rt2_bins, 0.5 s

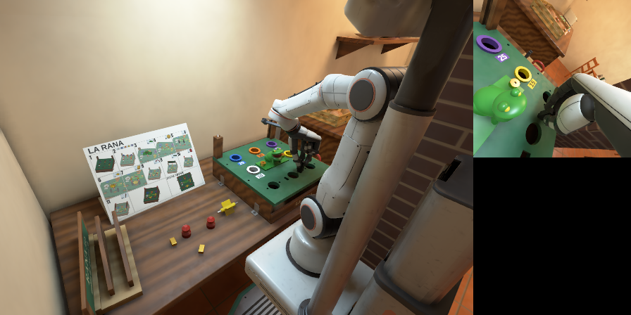R 339 -273 161, -21 -4 -98, -1 -100 4, 10, tips 21 50 176, 34 81 178, 9 82 178, -14 61 79, -31 60 72. Base. Camera -142 527 705, 64 -56 -52, -63 -77 5

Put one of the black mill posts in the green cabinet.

0 128 128 123 128 128 128 255 128 128 128 128 128 128 128 128 128 128 128 128 128 128 128 128 128 128
